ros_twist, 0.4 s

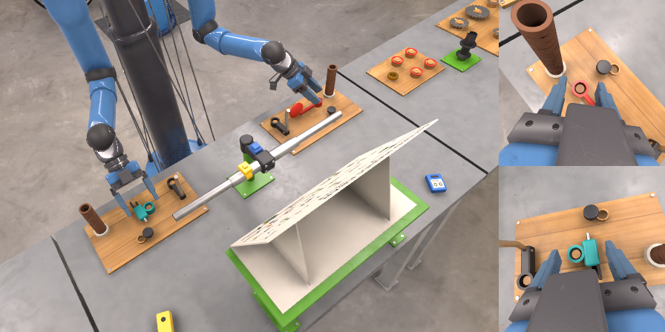R 490 -317 44, 69 -1 -72, -1 -100 0, 79. L 481 382 53, 52 46 -72, 66 -75 0, 51. Base. Camera 1190 -371 973, -52 33 -79, 60 80 -6

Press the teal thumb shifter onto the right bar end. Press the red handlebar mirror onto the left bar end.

right_twist: {linear: {x: 0.022, y: 0.000, z: -0.034}, angular: {x: 0.00, y: 0.00, z: 0.00}}
right_gripper: {position: 0.079}
left_twist: {linear: {x: 0.017, y: 0.016, z: -0.034}, angular: {x: 0.00, y: 0.00, z: 0.01}}
left_gripper: {position: 0.051}
cmd_vel: {linear: {x: 0.000, y: 0.000}, angular: {z: 0.000}}
